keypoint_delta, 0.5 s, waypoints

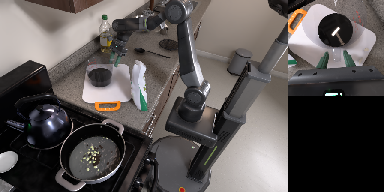R -141 663 982, -32 90 -31, -69 0 73, 45. Camera 1685, 6 69 72, 100 -8 0

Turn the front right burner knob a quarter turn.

R488409456493519547496499548
